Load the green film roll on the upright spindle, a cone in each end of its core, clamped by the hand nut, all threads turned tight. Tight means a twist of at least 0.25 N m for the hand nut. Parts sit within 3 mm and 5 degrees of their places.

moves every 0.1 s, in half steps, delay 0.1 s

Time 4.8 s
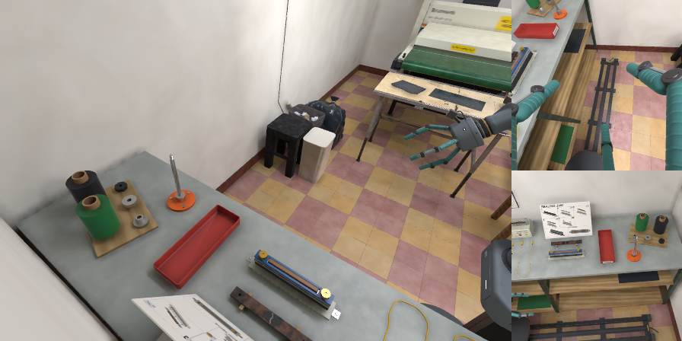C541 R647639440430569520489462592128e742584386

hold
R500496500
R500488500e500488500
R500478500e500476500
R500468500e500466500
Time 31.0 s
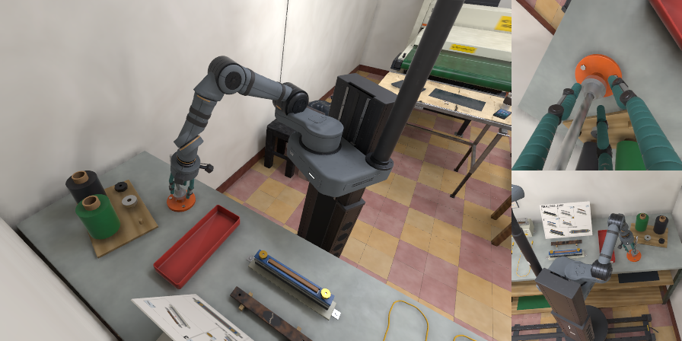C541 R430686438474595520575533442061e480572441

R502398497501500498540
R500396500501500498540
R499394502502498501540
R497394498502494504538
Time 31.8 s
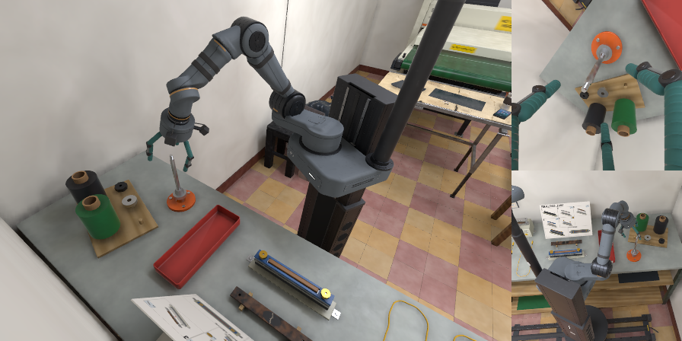C541 R428644435468593518576537447125e495547448

R430506442508478521500
R429526436508478521500
R425538434506480520500
R425544431506480520500
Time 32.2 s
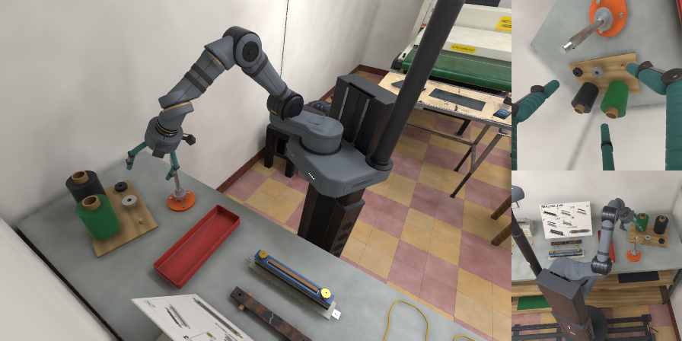C541 R412645421451585517577552463128e490552440

R424546433508482521500
R426544432508482521500
R428544433508480521500
R432546438509480520500
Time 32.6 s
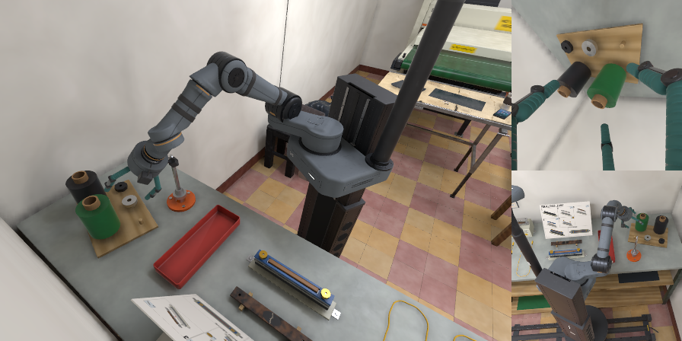C541 R398653409439578515574563475128e481564428

R444554450508484519500
R458562461505488515500
R477558477503492511500e491570488
R490546489e498556499
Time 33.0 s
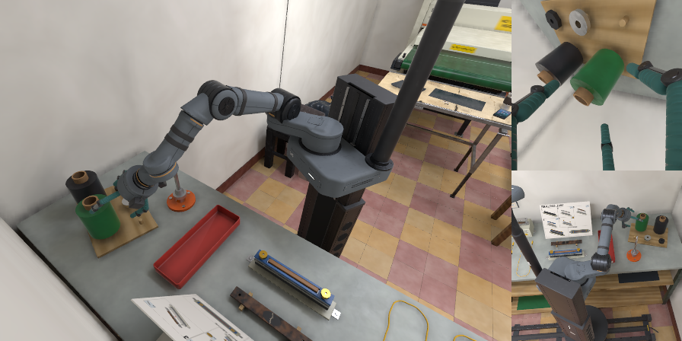C541 R385667397428569513568573488128e475581419

R497526498501498503500e498530499
hold
hold
R500500500
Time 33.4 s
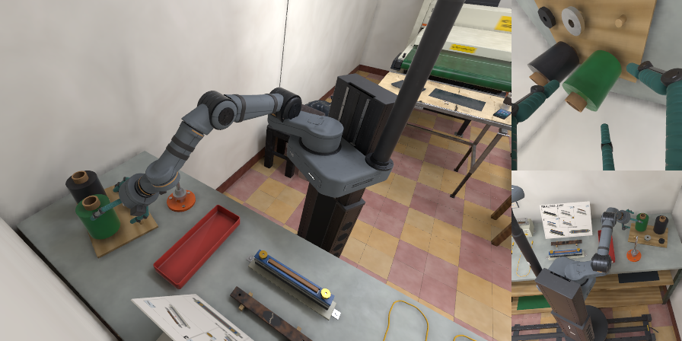C541 R384671396427567512566574489128e474588418

R499502502
R485512505
R471522506
R464530506
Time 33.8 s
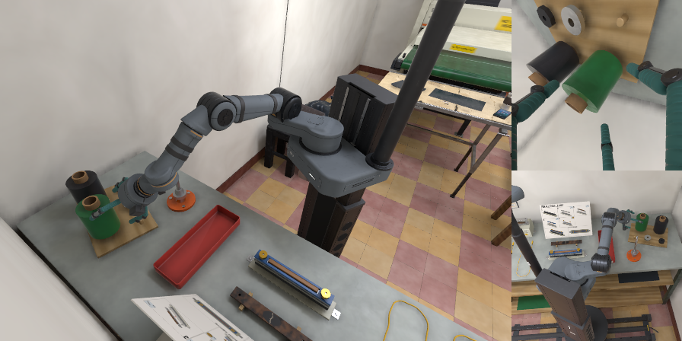C541 R383672397427567512566574489128e473589418

R464530506
R466528505
R471526506
R472526504
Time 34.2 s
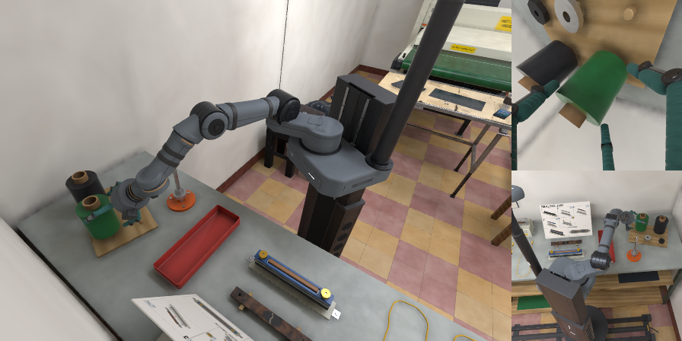C541 R374680398427568512567574489128e468596417

R475522503
R486512501
hold
R500498500
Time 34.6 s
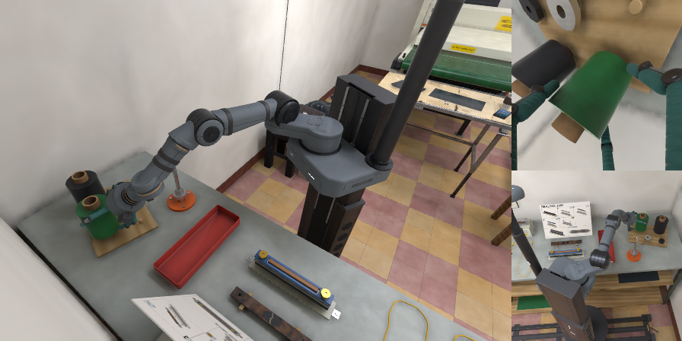C541 R370684399427567512567574489128e464601417

hold
hold
R500500500500500500460
R500500500500500500460
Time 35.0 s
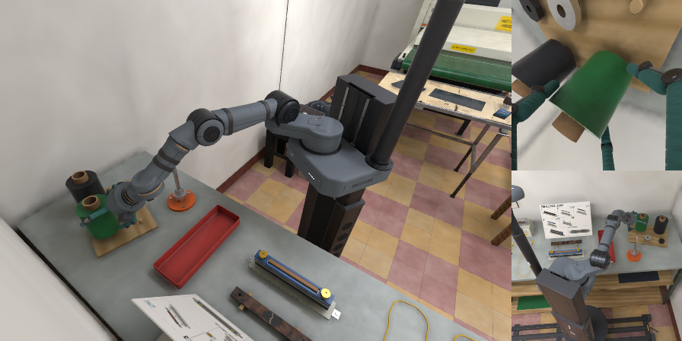C541 R370683399427567512566574489128e465601417

R500500500500500500460
R500500500500500500460
R501500498500500500460
R501502498500500500460
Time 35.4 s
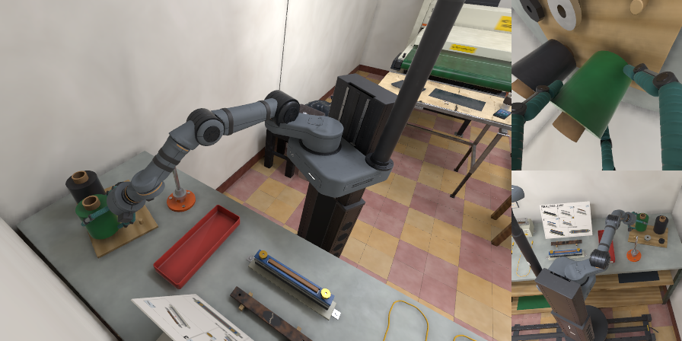C541 R370683399427567512566574489118e465601417

R500502500500500500460
hold
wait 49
R501498498
R501482498
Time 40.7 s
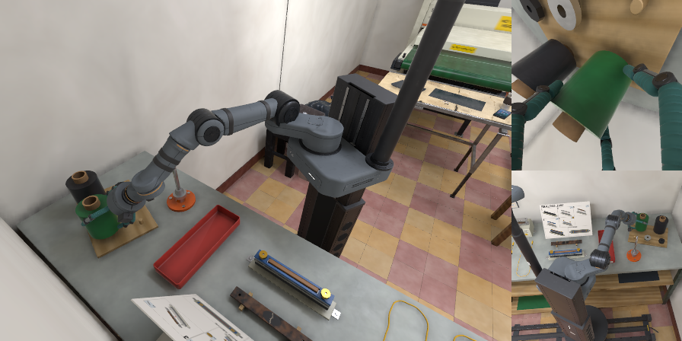C541 R370683399427567512566574489118e465602417

R500462500
R496440500
R500432500
R503428499
